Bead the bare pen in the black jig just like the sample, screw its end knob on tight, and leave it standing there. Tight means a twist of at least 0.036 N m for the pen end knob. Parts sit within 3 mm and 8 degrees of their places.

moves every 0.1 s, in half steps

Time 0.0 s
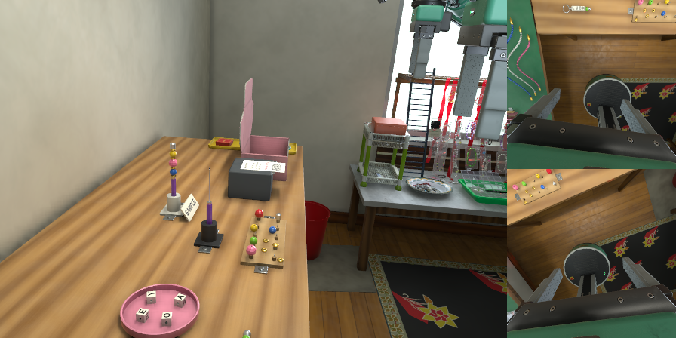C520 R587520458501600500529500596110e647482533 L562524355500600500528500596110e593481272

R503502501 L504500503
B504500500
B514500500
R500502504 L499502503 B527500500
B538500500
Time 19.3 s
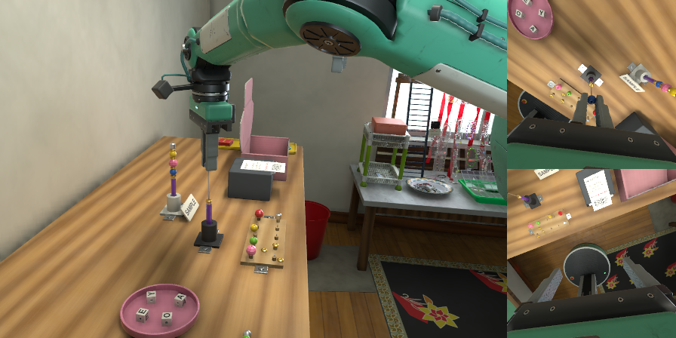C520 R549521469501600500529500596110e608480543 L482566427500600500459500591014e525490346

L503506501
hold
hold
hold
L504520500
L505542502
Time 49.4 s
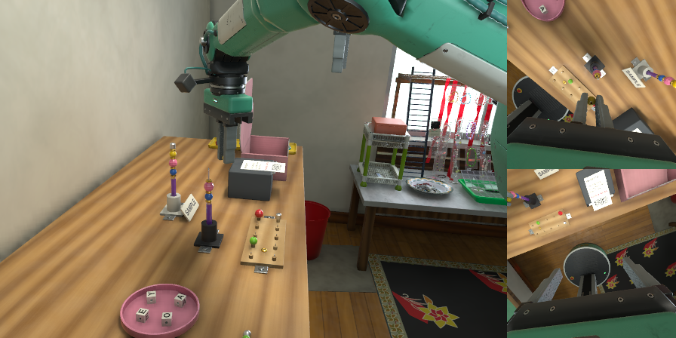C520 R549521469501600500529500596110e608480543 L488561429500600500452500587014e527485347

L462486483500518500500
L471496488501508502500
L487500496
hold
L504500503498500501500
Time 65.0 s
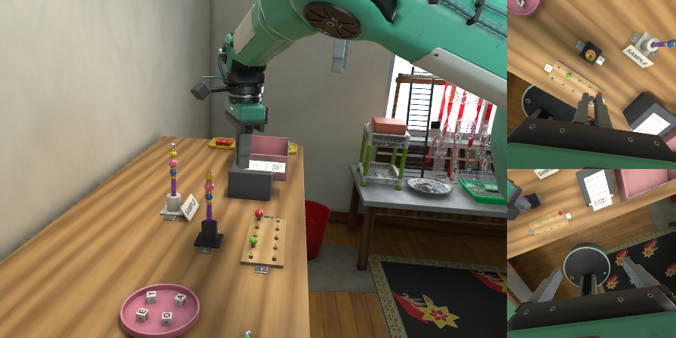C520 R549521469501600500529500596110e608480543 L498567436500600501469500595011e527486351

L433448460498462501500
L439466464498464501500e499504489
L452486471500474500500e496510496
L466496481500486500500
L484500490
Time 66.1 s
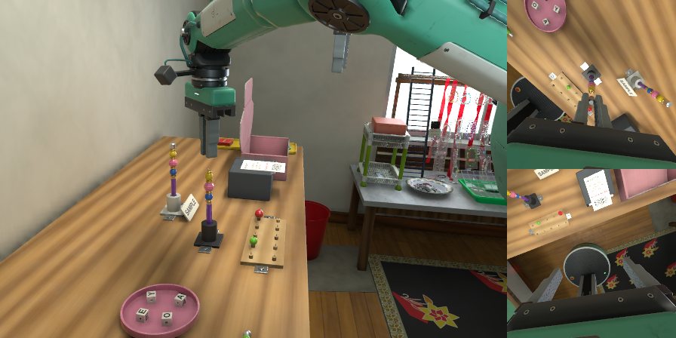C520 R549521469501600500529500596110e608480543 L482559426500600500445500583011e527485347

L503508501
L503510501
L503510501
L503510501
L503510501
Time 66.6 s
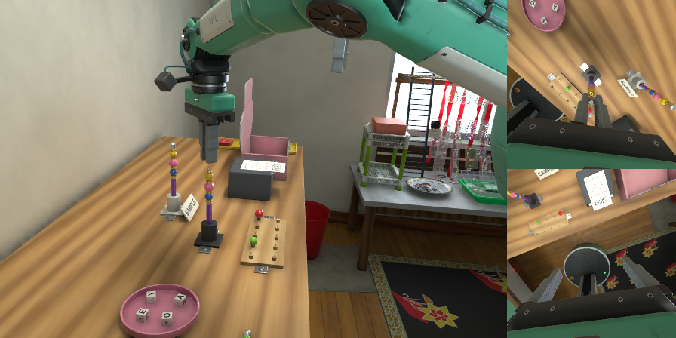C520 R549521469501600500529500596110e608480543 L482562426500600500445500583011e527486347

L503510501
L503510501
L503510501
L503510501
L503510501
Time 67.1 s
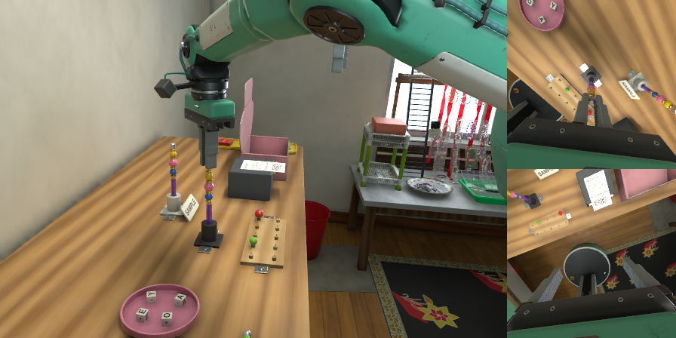C520 R549521469501600500529500596110e608480543 L482565426500600500445500583011e526488347

L503510501
hold
L503500501
hold
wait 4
L504500503500506500500
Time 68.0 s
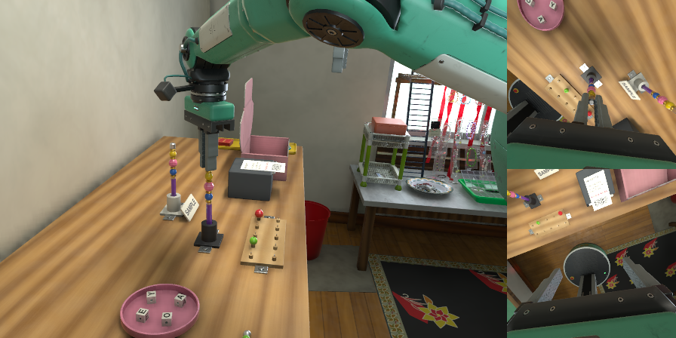C520 R549521469501600500529500596110e608480543 L482566426501600500445500584011e526488347

L504500503501542502500
L504500503501582502500e489530496
L503500501501602502500
L503500501501604502500e489530496
L503500501500604500500
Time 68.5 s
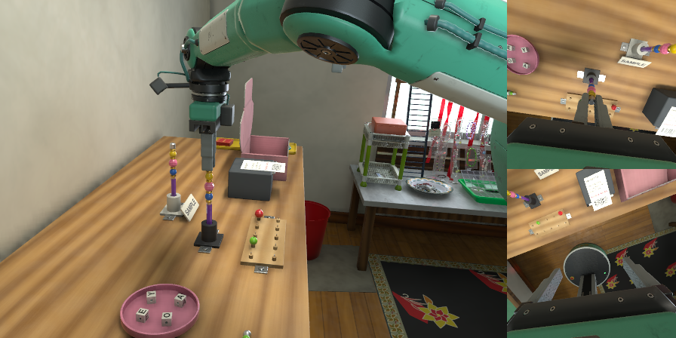C520 R549521469501600500529500596110e608480543 L482566427500600500520500598011e525492345

L504500503500604500500
L503500501500606500500e490532498
L504500500501606502500
L504500500501606502500e493526499
L503500501498604501500
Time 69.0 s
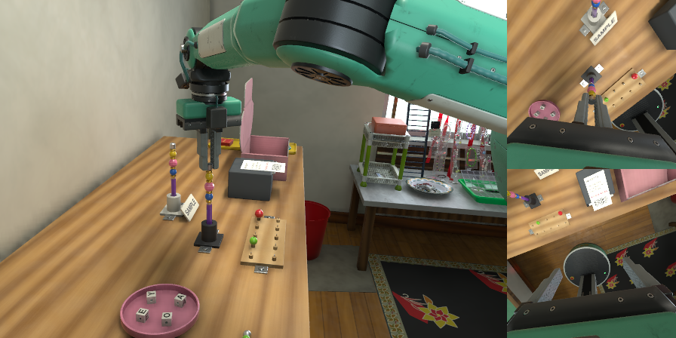C520 R549521469501600500529500596110e608480543 L482566427500600501588499547011e523497343

L503500501498604501500e493528504
L504500503501606502500
L503500501501606502500e494524501
L503500501501606502500
L504500503501604502500e495522503
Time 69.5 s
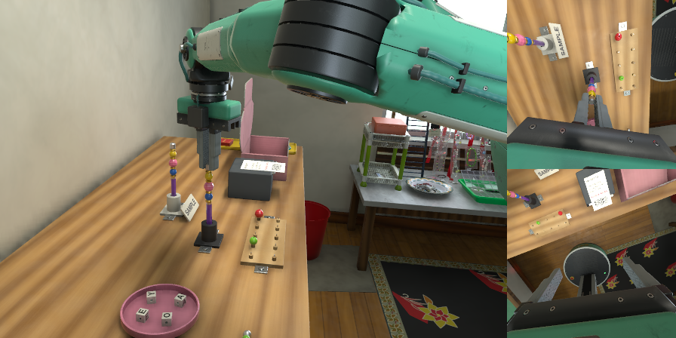C520 R549521469501600500529500596110e608480543 L482566427501600501584499446011e522501343

L504500503501604502500
L504500503501606502500e496520504
L503500501501606502500
L503500501501606502500
L503500501501606502500e494524505
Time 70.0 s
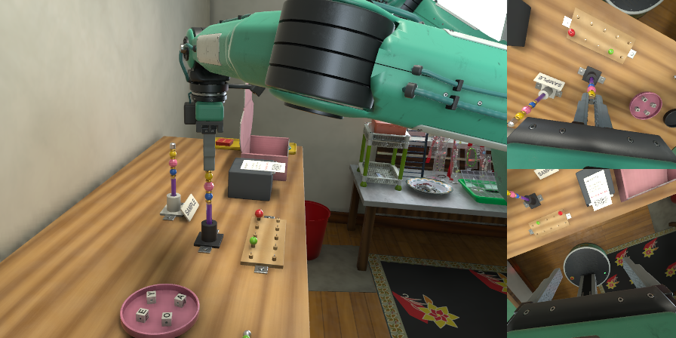C520 R549521469501600500529500596110e608480543 L482566427501600500503500400011e521505342

L503500501501604502500
L504498500501604502500e495516507
L503500501501606502500
L503500501500600500500e496518506
L503500501498562501500
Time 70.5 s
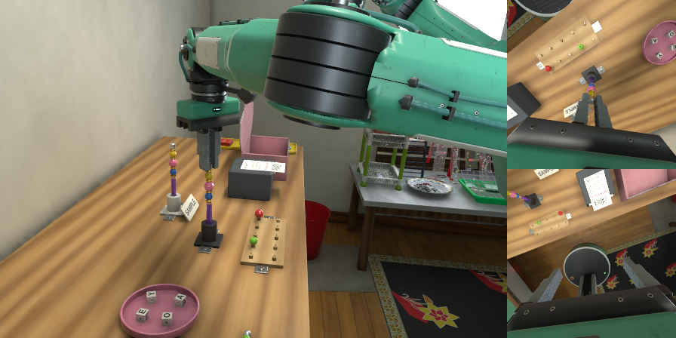C520 R549521469501600500529500596110e608480543 L482566427501600500422501437011e521507342

hold
hold
L503500501500500500500
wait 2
L505500502500456500510
L505500502498410501509e500500504
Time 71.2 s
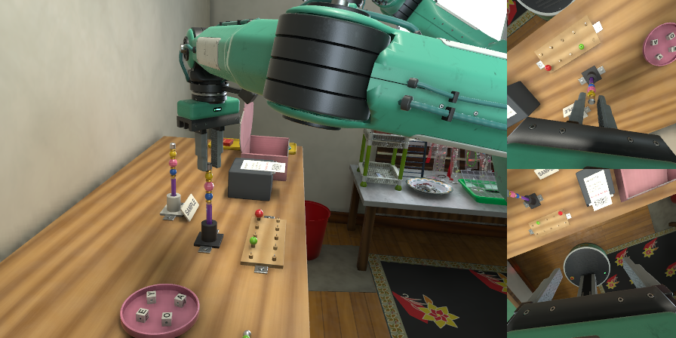C520 R549521469501600500529500596110e608480543 L482566427501600500435501424021e521507342

L503500501498390501500
L504498503500388500500e501494506
L503500501499386498500
L503498501499388498500
L503500501499388498500e499500507
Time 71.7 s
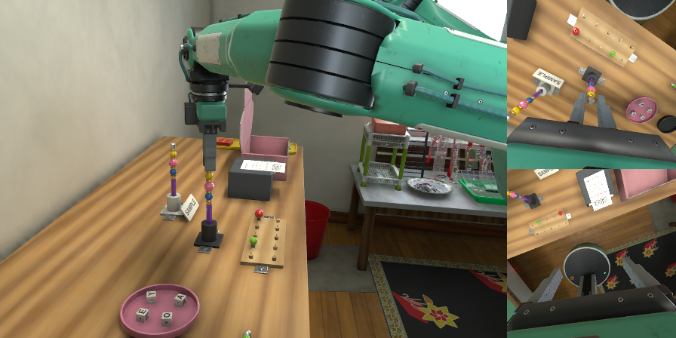C520 R549521469501600500529500596110e608480543 L482566427502600500531500405020e521504342

L503500501498388501500
L504498503498388501500e501496506
L504500503500388500500
L503500501499388498500e501496506
L502500499499388498500
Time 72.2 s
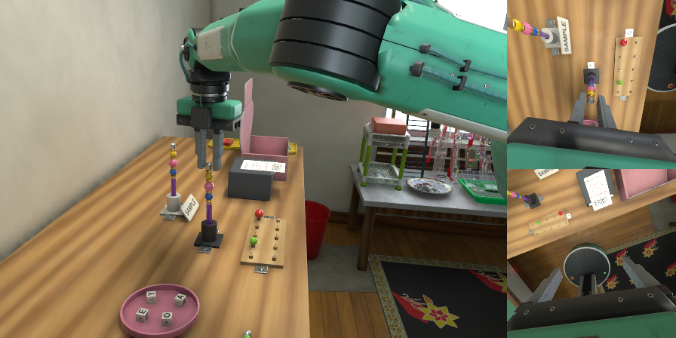C520 R549521469501600500529500596110e608480543 L482566427501600501598499478020e522501343

L503498501497388499500e502494508
L503500501498388501500
L504500503500388500500e500496509
L504500500500388500500
L503498501499388498500e501494511
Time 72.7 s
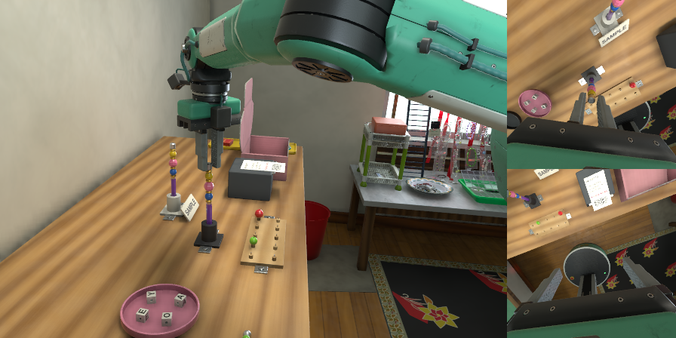C520 R549521469501600500529500596110e608480543 L482566427500600501576500565020e523496344

L503500501499390498500
L504500503500388500500e502492513
L503500501498388501500
L503498501500388500500e503490514
L503500501500388500500
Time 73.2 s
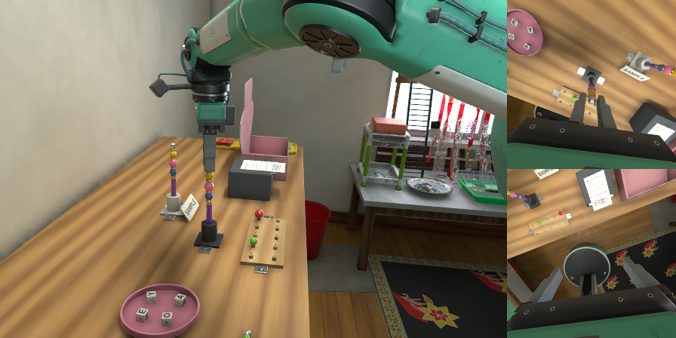C520 R549521469501600500529500596110e608480543 L482566427500600500473500596020e525491346

L504500500499388498500
L504500500499388498500e501496515
L503500501498388501500
L504500503498388501500e505490518
L503500501500388500500
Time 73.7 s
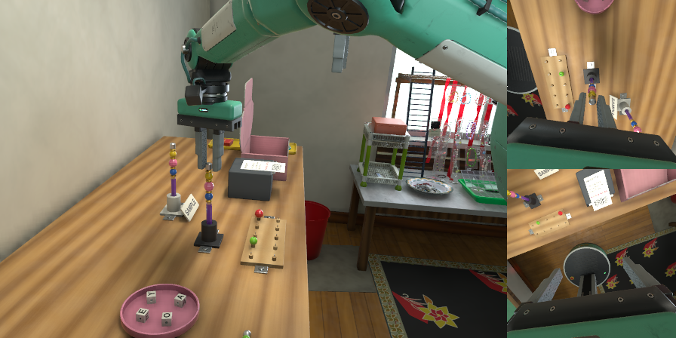C520 R549521469501600500529500596110e608480543 L482566427500600499404501526020e527485349

L503498501500404500480e504492516
L503500501500482500500
L504498503500564500500
L503500501500606500500e484540490
L503500501501614502500
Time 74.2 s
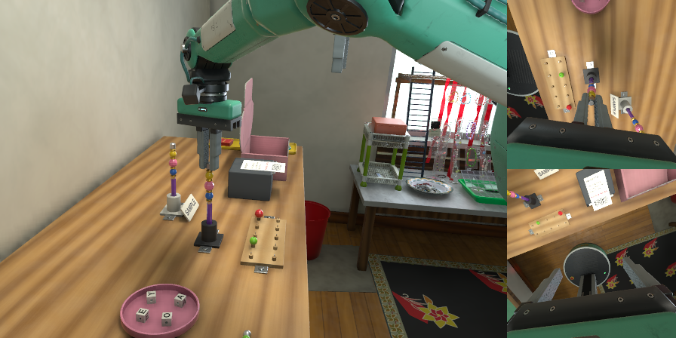C520 R549521469501600500529499596110e608480543 L482566427501600499413501549011e527485349

L503500501501614502500e485536492
L503500501501614502500
L503500501502614499500e486538494
L504500503500612500500
L504500503500612500500e489534496
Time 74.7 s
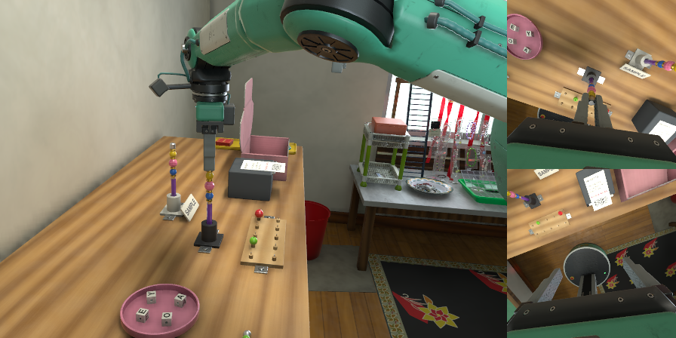C520 R549521469501600500529500596110e608480543 L482566427500600500499500600011e525492345

L504500503500614500500
L503500501503614501500e490532494
L503500501503614501500
L503500501501614502500e491530500
L504500503500612500500
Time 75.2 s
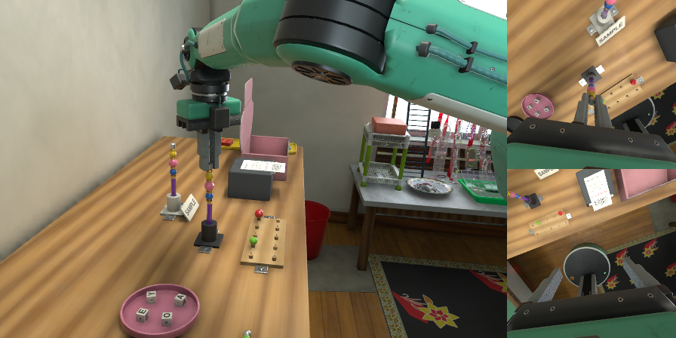C520 R549521469501600500529500596110e608480543 L482566427500600501586499551011e523497343

L504500503500612500500e493526504
L503500501501614502500
L504500500501614502500e493528499
L503500501501614502500
L503500501501614502500e495522503
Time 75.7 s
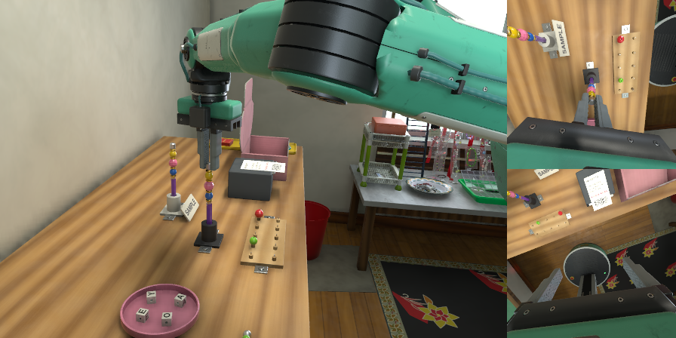C520 R549521469501600500529500596110e608480543 L482566427501600500587499451011e522501343

L503500501501614502500
L503500501501614502500
L503500501501612502500e495524503
L503500501501614502500
L504500503501614502500e496520504
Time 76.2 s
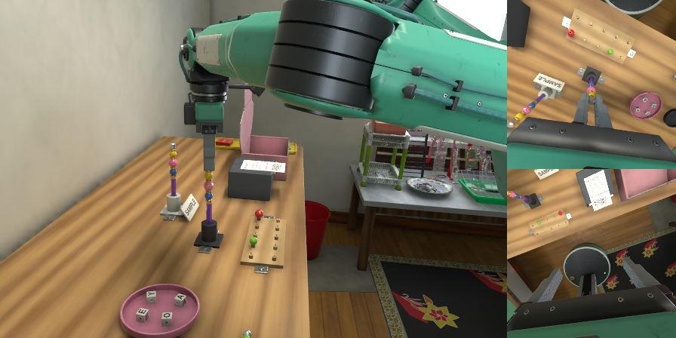C520 R549521469501600500529500596110e608480543 L482566427501600500501500400011e521505342

L504500503501614502500
L504498503501614502500e496516506
L503500501500612500500
L503500501500606500500
L503500501501568502500e498512501
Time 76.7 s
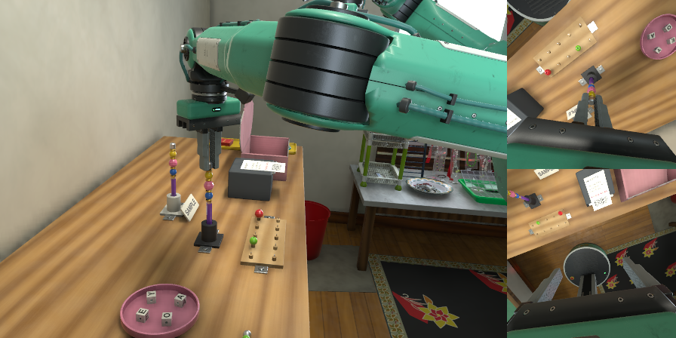C520 R549521469501600500529500596110e608480543 L482566427501600499417500444011e521508342

hold
L503498501500504500500
hold
hold
L504500503500452500510
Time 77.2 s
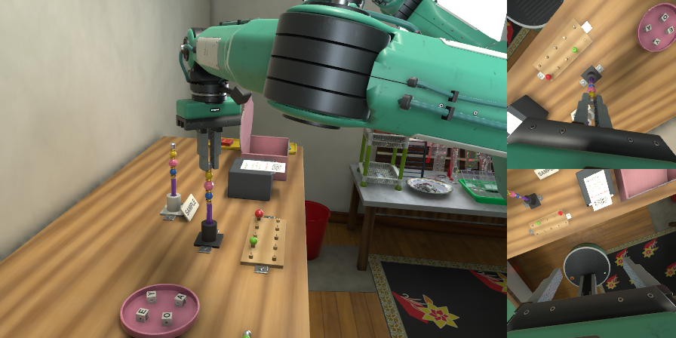C520 R549521469501600500529500596110e608480543 L482566427501600499417501445011e521507342

L504500503500406500509
L503500501500388500500e498502505
L503500501498388501500
L503498501497386499500e501496506
L504500500499386498500
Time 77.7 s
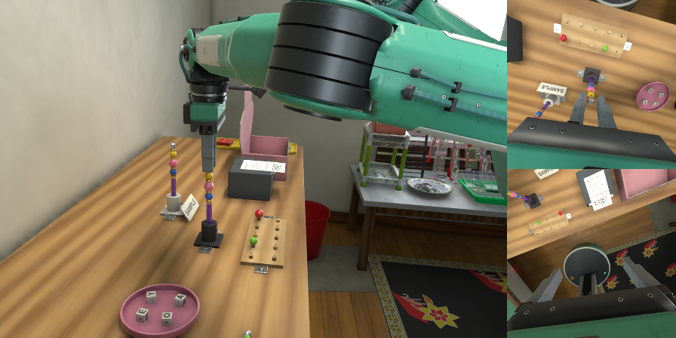C520 R549521469501600500529500596110e608480543 L482566427501600500504500400020e521505343

L503498501500386500500e500496504
L503500501498386501500
L504500503498386501500e500496509
L504500503499386498500
L503498501499386498500e501496506
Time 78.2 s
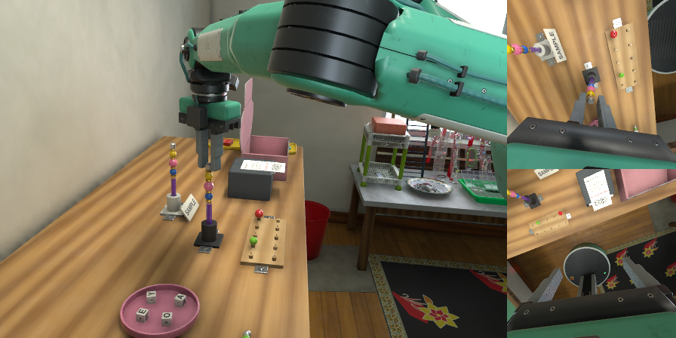C520 R549521469501600500529500596110e608480543 L482566427501600500583499445020e522502343

L503500501500386500500
L503500501498388501500e501498506
L503500501499388498500e502496508
L503498501499386498500
L503500501500386500500e500494509
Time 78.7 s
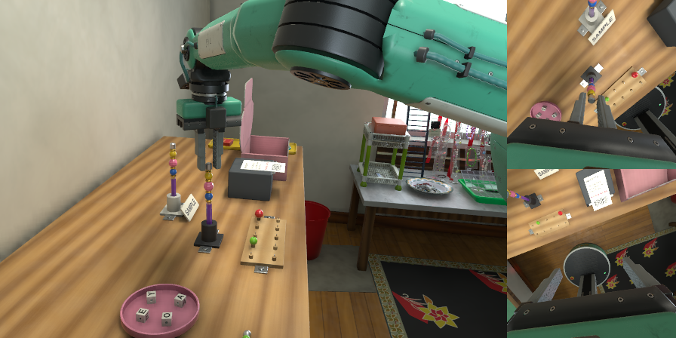C520 R549521469501600500529500596110e608480543 L482566427501600501584499554020e523498343

L503500501498386501500
L503498501500386500500e501494511
L505500502499386498500
L504500500499386498500e502492513
L503500501500388500500
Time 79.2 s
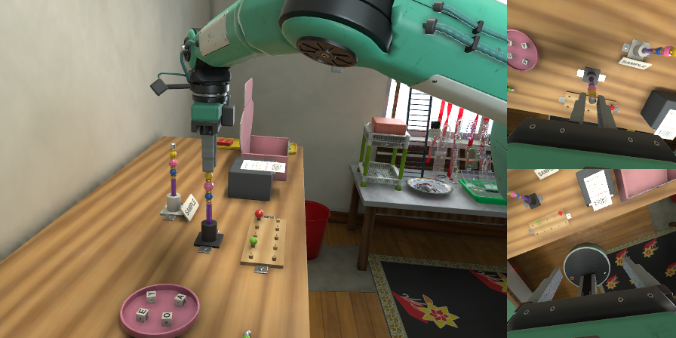C520 R549520469501600500529500596110e608480543 L482566427500600500496500600020e525493345

L503500501498388501500
L503500501499386498500e503494514
L503500501500386500500
L503498501498386501500
L505500502498386501500e503490519
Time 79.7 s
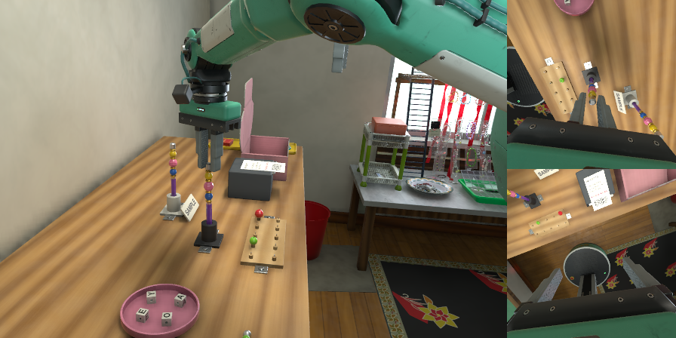C520 R549521469501600500529500596110e608480543 L482566427500600499411500547020e527487347

L503500501500386500500
L503498501500402500480e504492516
L503500501500480500500
L504498503500564500500
L503500501500606500500e484538490
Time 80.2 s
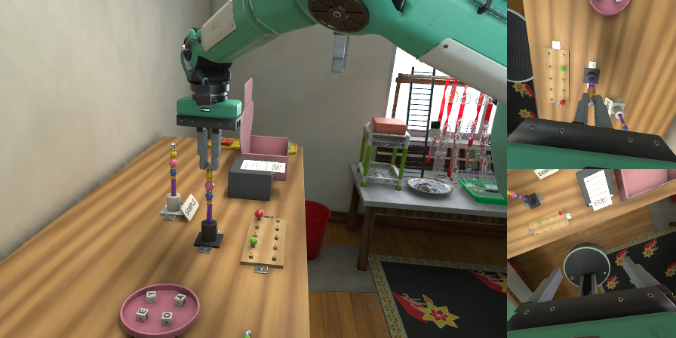C520 R549521469501600500529500596110e608480543 L482566427500600499402501520011e527485349

L503500501501614502500
L504500500501614502500e487536491
L503500501500612500500
L504500503500614500500e487536496
L504500503500614500500
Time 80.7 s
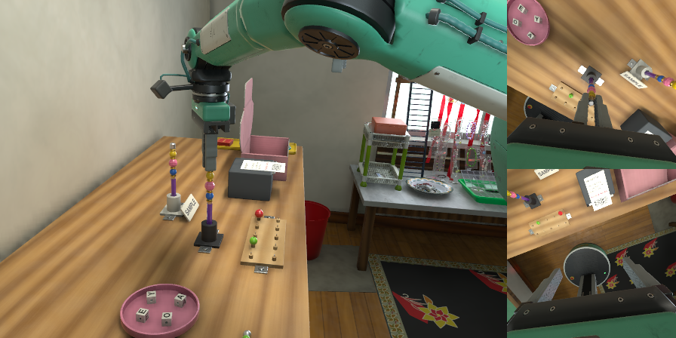C520 R549520469501600500529500596110e608480543 L482566427500600500478500598011e525491346

L503500501500614500500e489532496
L503500501500612500500
L503500501500612500500e492532497
L503500501501614502500
L503500501501614502500e492530497
